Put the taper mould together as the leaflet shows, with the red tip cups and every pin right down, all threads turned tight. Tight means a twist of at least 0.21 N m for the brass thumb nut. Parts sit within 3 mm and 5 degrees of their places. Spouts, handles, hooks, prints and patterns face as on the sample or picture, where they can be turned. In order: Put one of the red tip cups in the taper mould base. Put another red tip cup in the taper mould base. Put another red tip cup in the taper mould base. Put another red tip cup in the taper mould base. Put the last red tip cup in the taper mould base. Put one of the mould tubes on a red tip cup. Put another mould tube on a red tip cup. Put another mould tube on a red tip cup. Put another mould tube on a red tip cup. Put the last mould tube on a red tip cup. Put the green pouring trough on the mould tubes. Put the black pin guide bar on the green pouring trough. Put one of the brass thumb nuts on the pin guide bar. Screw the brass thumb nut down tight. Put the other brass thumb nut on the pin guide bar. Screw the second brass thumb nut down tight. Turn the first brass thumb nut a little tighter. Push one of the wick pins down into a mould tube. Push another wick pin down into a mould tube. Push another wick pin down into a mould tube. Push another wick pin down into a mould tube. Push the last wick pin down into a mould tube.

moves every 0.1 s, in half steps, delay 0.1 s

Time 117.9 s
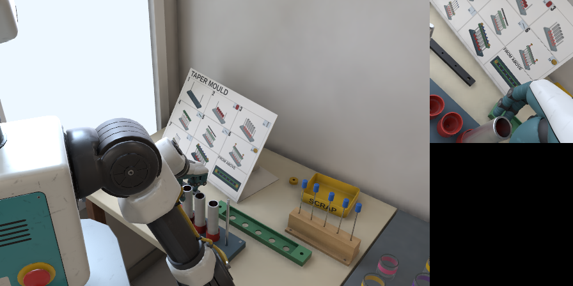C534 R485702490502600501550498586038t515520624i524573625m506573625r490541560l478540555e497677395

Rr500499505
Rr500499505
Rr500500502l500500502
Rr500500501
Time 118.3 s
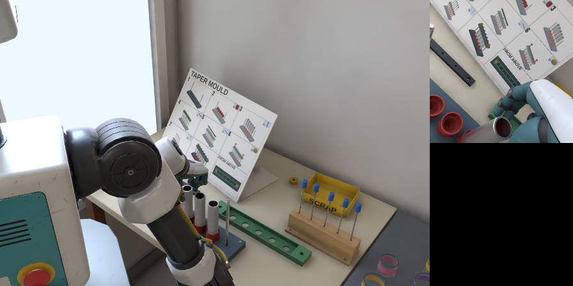C534 R485702490502600501550498586038t515520624i524573625m506574625r490540566l478539559e497677395

hold
hold
hold
R496500500
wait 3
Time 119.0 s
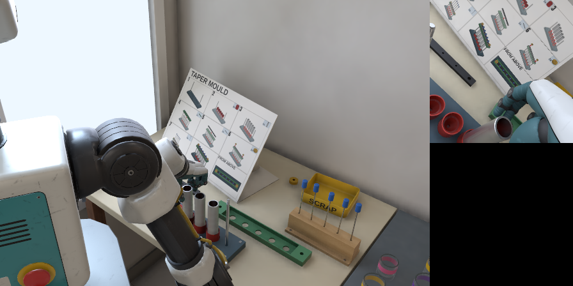C534 R485703490502600501550498586038t515520624i524573625m506574625r490540566l478539560e496677395

R496474502
R493450505500498500500t500496500i500504500m500504500
R470430520500492500500
R446426534500484500500
R423426547500480500500
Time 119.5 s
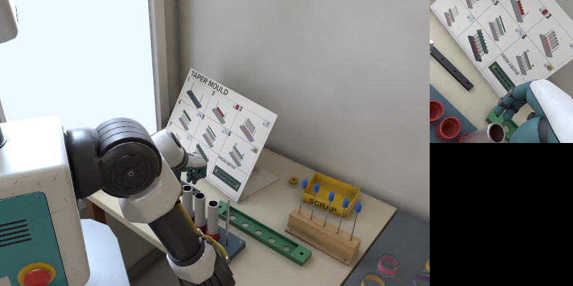C534 R482694492502600501547498588045t514517624i524577625m506577625r490540566l478539560e492678402

R415430552498478500500
R408442557498476500500
R406454559500476500500
R404472561500476500500
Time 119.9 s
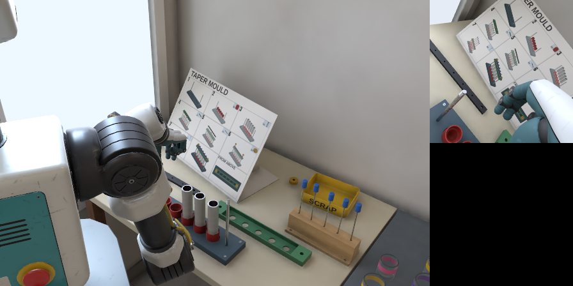C534 R466682503502600501534499594046t514516624i524577625m506578625r490540566l478539560e469678417

R402484561500476500500
R399494564500476500500
R396500562500478502500
R400508562500478502500
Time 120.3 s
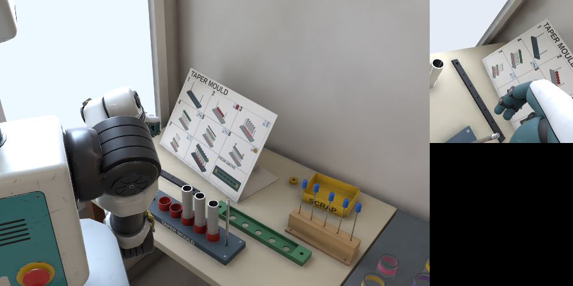C534 R447679515502600500519500598046t514516624i524577625m506578625r490540566l478539560e450673426

R404516559500476502500
R410528557500476500500
R413538552500476502500
R421552547502478502500
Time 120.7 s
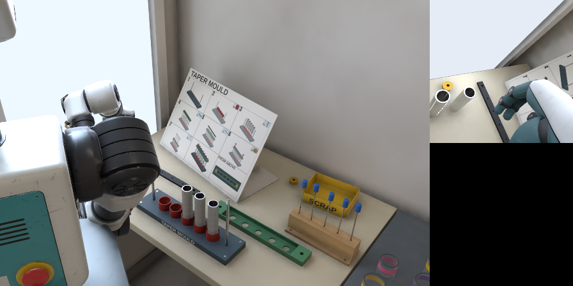C534 R429683527501600499503501600046t514516624i524577625m506578625r490540566l478539560e440667432

R427562545502478502500
R438566537500480502500
R449560530500482502500
R464548522502488502500
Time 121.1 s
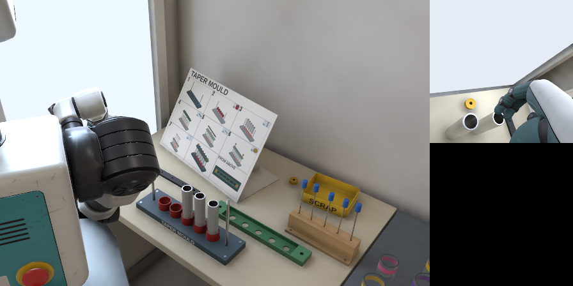C534 R415695535501600499489501599046t514516624i524577625m506578625r490540566l478539560e437662436

R476536515502492502500
R489520505
R496506498500498500500
hold
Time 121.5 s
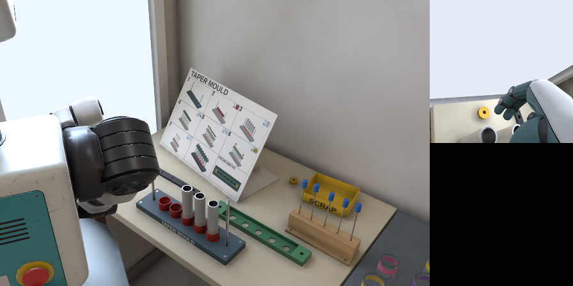C534 R411702538500600500484500599046t514516624i524577625m506578625r490540566l478539560e436661438

hold
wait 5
R503508494
R503520494502500500500
R503528494
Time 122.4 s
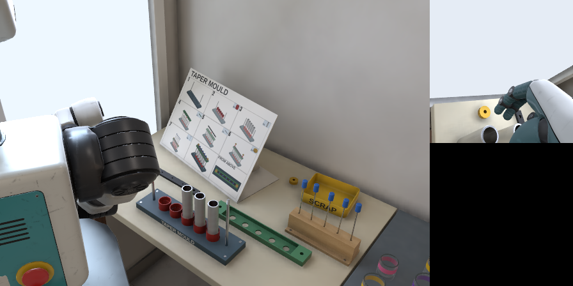C534 R411704537500600500483500599046t514516624i524577625m506578625r490540566l478539560e436662437

R501528494t501503500i500497500m500497500
R500526496t501507500i499497500m500498500l501500499
R500522496t500503501i500498500m500497501l501500500
R498510498t500507500i500497500m500497500r500500499l501500499
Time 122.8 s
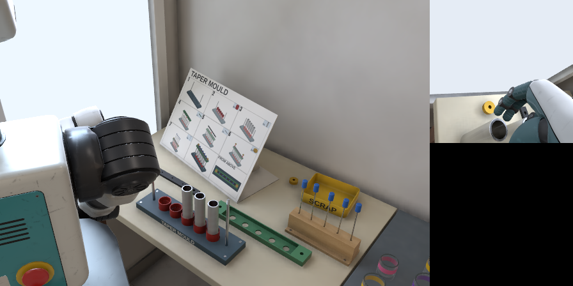C534 R412709537500600500483500599039t515521624i524575625m506575625r490540566l479539559e437663436

Rt500498500i500499500m500499500r500500501l500500501
Rt500498500
R500496498t500505500i500494500m500495500
Rt500511500i500488500m500488500
Rt500512500i500488500m500488500r500500499l500500499
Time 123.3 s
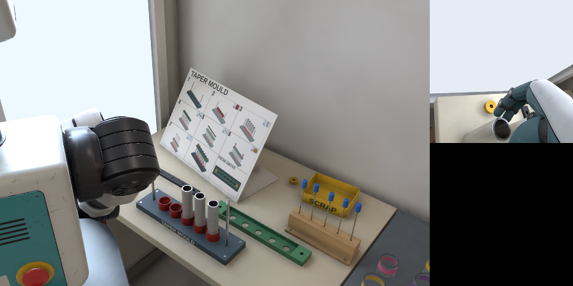C534 R412710537500600500483500599032t515524624i524570625m506571625r490540567l479539560e437663436

Rt500501500i500499500m500500499
Rt501512496i499497498m500499498r500500498l500500498
Rt503523492i498492496m499494496r500500497l501500497
Rt503527490i498487495m499489496r500500497
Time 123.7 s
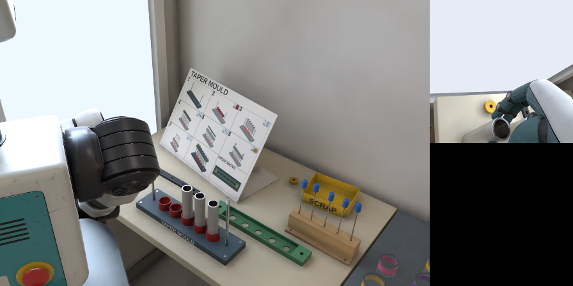C534 R412710537500600500483500599023t515529624i524567626m506567625r490540565l478539559e437663436

Rt503523491i498485495r500500497l501501497
Rt502517495i498486497m500492498r500500497
Rt502516495i498487497r500500497l501501498
Rr500500497l500500498
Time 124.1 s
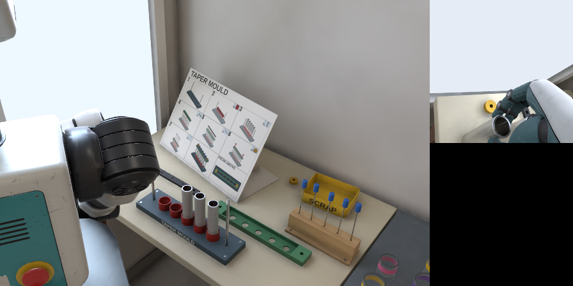C534 R412710537500600500483500599021t515530624i524567625m506565624r490540561l479540555e437663436

Rl500500498
R501486494500502500500m500494498r500501497l500500498
R509466489502504500500
R526448481502512498500
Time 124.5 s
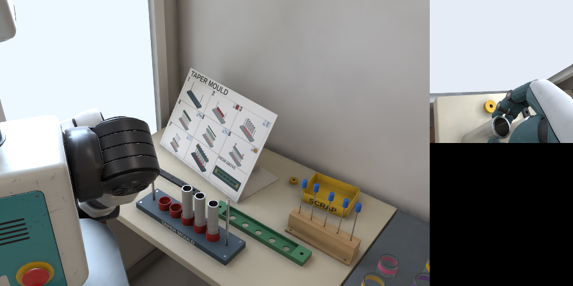C534 R412709537500600500484500599021t515530624i524567626m506565625r490541558l479540553e437663435

R549438472504518496500r500501499l500501499
R575438469503526494500t502520494i498486496m500492497
R596440473503528494500t502523492i498485495m500491496r500501499l500501499
R606446480502530496500t503525491i498484495m500490496r499501499
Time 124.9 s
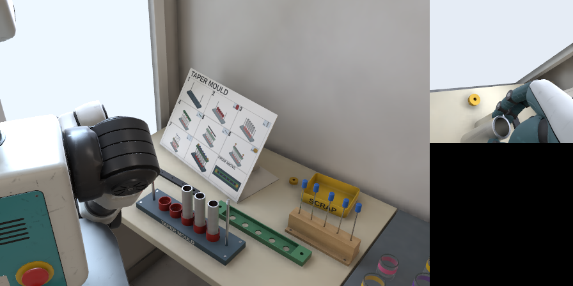C534 R423698532503600503497498600021t515529624i524567626m506565625r490542557l478541551e441668431

R613450485504530496500
R615454487503530494500i497484495r500501499
R615456487503530494500
R610462479503530494500
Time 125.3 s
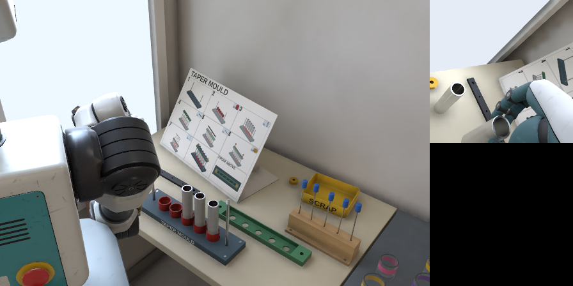C534 R445690530507600504516495599021t515530624i524566625m506565624r490543556l478542551e453671431

R599472467503528494500
R587486452499524494500
R572496442498522496500
R560512427494522499500
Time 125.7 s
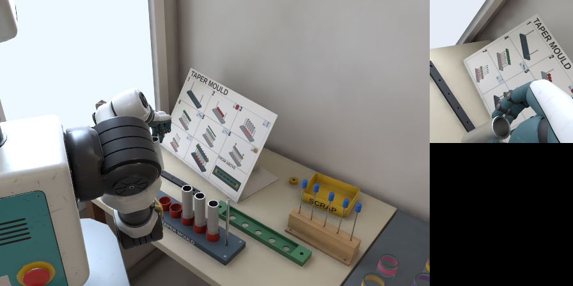C534 R463686523510599503533493594021t515530624i524567625m506565624r490543556l478542551e465674427

R548526412492522501500
R538534405490520501500
R528536408490518501500
R518534429490514501500
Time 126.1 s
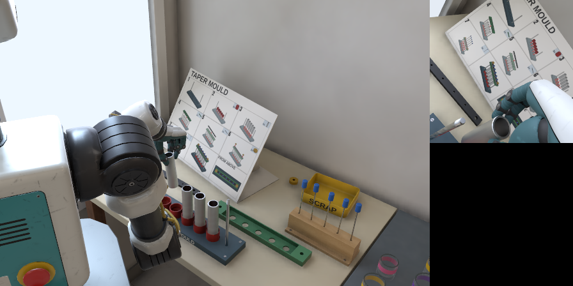C534 R473691507510599497546498589021t515530624i524567625m506565624r490543556l478542551e473679415

R509530455
R504522479496504500500
R499510492
hold
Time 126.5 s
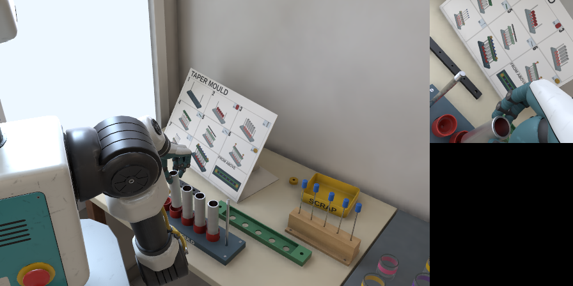C534 R475697499509599493551502586021t515530624i524567625m506565624r490543556l478542551e475680409

hold
hold
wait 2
R496502498502500500500
R492504499504500498500
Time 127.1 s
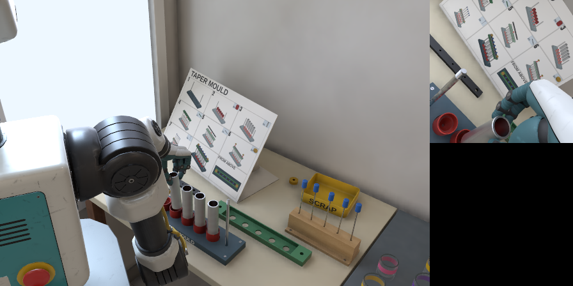C534 R475697499509599493551501586021t515530624i524567625m506565624r490543556l478542551e475680409

R490508499
R490504501502498498500
R494502503
R498502500502500502500
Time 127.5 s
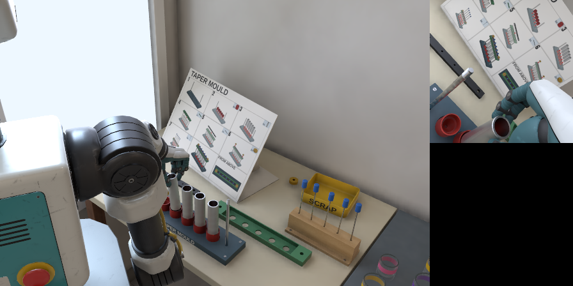C534 R473699499510599495550500587021t515530624i524567625m506565624r490543556l478542551e473681408

R502502496504500504500t504525491i497483495m500491497
R505502491507500505500
R507504491507500507500
R509504489507500509500
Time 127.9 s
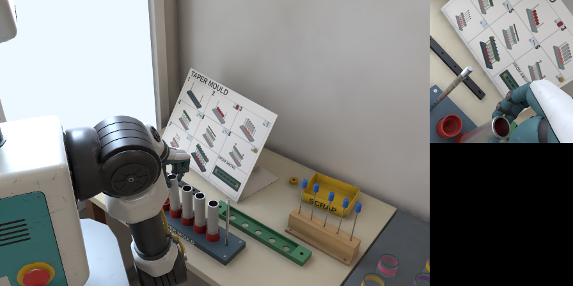C534 R474699499507600498550498586021t515530624i524567626m506565624r490543556l478542551e476681405

R507506491507500509500
R505510493
R502512496502500504500
R500516498
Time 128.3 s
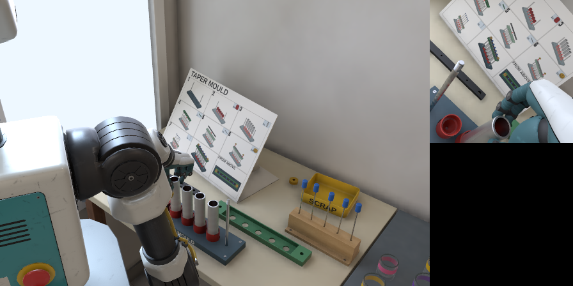C534 R476700498503600502550497586021t515530624i524567626m506565624r490543556l478542551e481681402

R498516498
R500518498
hold
hold
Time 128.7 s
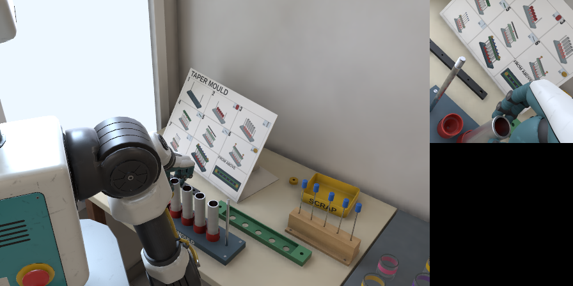C534 R476702498502600503550497586021t515530624i524567626m506565624r490543556l478542551e482681401

hold
R498504498
R498500498t503519494i498487496m500494498
R498498498t501507498i499495499m500498499
R498498498500500500500t500499500i500501500m500501500
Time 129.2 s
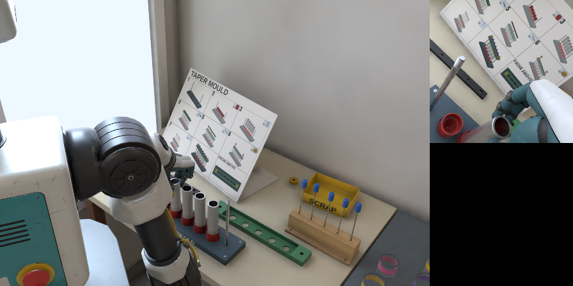C534 R476702498502600502550497586022t515529624i524567626m506565624r490543556l478542551e482681401

R498498498t500497500i500503500m500503500
Rt500495500i500505500m500505500
Rt500492500i500507499m500508500r500498504l500500503
Rt500494500i500504499r500499503l500499503
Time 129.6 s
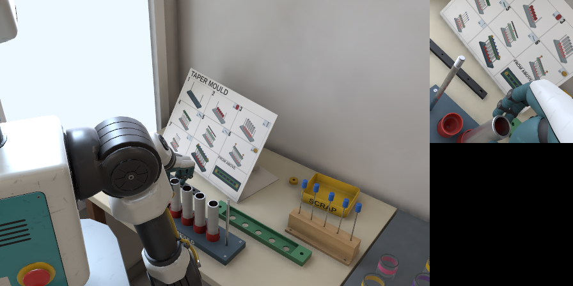C534 R476702497502600502550497586033t515524624i524572626m506571625r490542556l478541552e482681401

Ri500501500m501503501r500498507l501498506
R498496500r500499504l500499503
Rl500500503
R496496500r500500502l500500502
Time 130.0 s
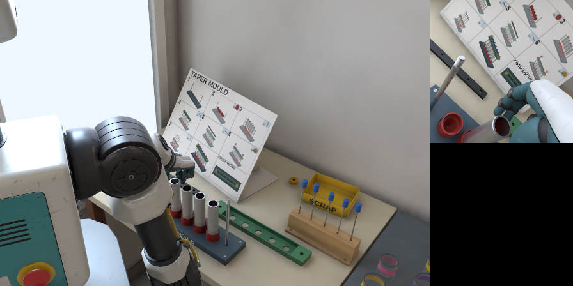C534 R476702497502600502550497586038t514520624i524574626m506574625r490540562l478540557e482681401

hold
Rr500500502
R498498500r500500502l501500501
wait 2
R496472500l500499501
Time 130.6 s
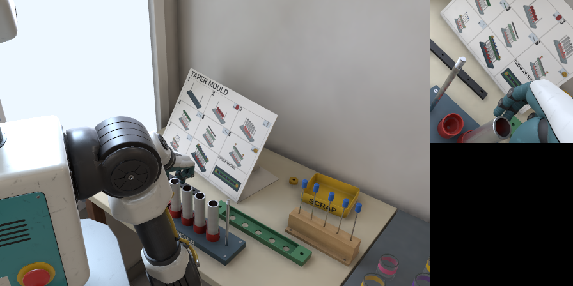C534 R476702498502600502550497586038t514520624i524573626m506574625r490540565l479540559e481681401

R491448505500498500500t501496501i500504500m500504500
R469430528500492500500
R445430550498486500500t500497500
R425434569498480500500
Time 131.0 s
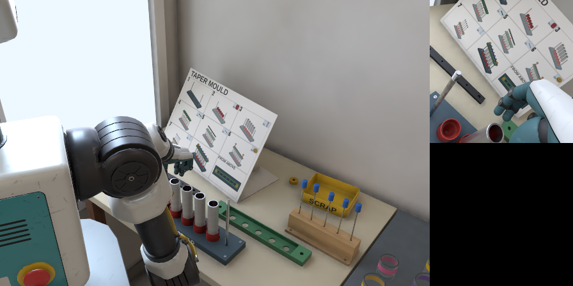C534 R472693501501600502548497588045t515517625i524577626m507577626r490540566l479539560e475680410

R418446574498478500500
R412462578500476500500
R411478581500478500500
R411490581500478502500
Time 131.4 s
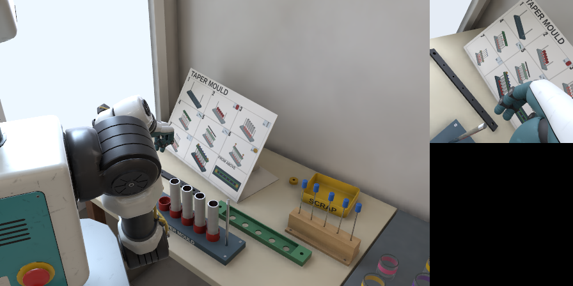C534 R457684515501600501534498594046t515516624i524577626m507578626r490540566l479539560e458675425

R409498581500478502500
R412508578500478502500
R414522576500478500500
R420536572500476500500
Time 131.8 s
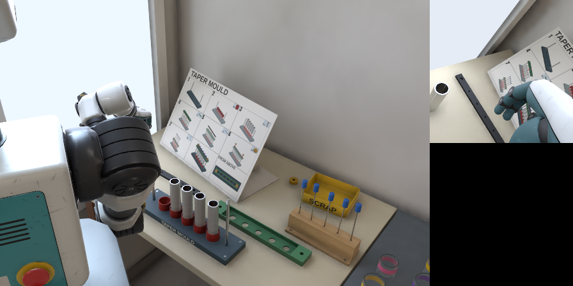C534 R440685531500600500520500598046t515516624i524577626m507578626r490540566l479539560e447666436

R425548565502478502500
R436556556502480502500
R451556544502484502500
R465548532500486502500
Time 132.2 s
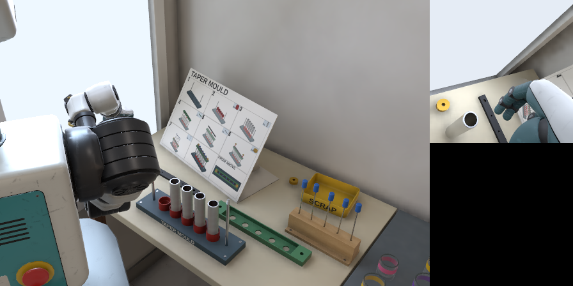C534 R426694544500600500506500600046t515516624i524577626m507578626r490540566l479539560e441659443

R476536519500490502500
R487520508
hold
R500498498
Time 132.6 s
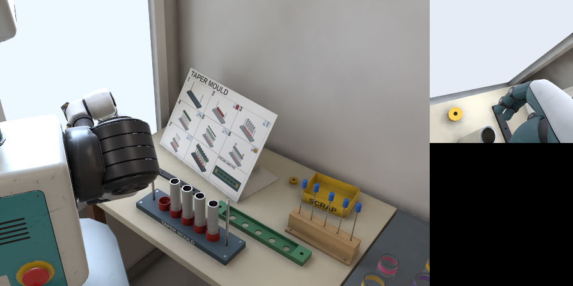C534 R422701548500600500500500600046t515516624i524577626m507578626r490540566l479539560e440656445

hold
hold
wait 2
R502498496
hold
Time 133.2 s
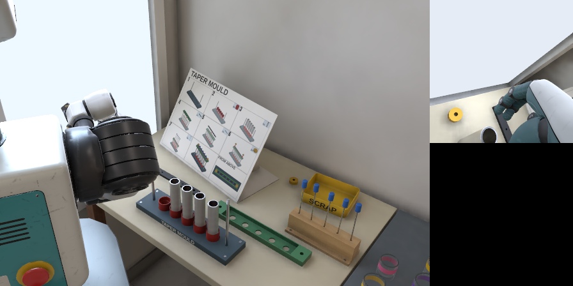C534 R422701548499600500500500600046t515516624i524577626m507578626r490540566l479539560e441657445

hold
hold
R500510496
R500524496
R502534496
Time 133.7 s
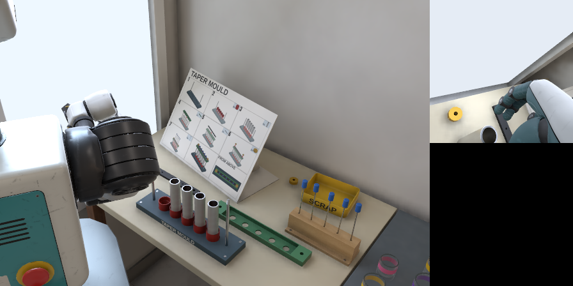C534 R422702547499600500500500600046t515516624i524577626m507578626r490540566l479539560e441657445

R500530498t500501500i500499500m500499500
R500526498t500507499i500497499m500497499l500500499
R500522496t500503500i500497500m500497500l500501500
R500512498t501507499i500497499m500497499l500500499
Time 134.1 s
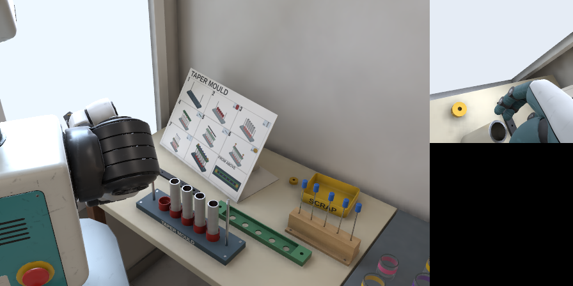C534 R422709547500600500500500600041t515520624i524575625m506576625r490540566l479539559e441657445

Rt500498500i500501500m499500500l501500500
R498496498t500498500i500500501m500500501
Rt500503501i500495501m500495501
Rt500510501i500488500m500488500
